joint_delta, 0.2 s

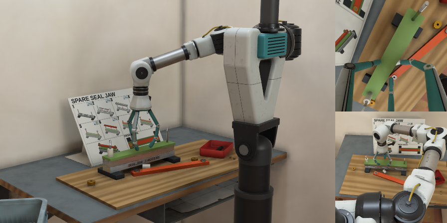R joints 88 32 -107 81 -89 71 59, 564 -101 107, 1 0 -100, -99 16 -1, 64, tips 0 -41 199, 32 19 199, -32 19 199. Torso joints 465. Base. Camera -739 1330 674, 62 -76 -22, -77 -63 0

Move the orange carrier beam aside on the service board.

R535531497556511517554481t500508499i487492498m513492498 B500500500
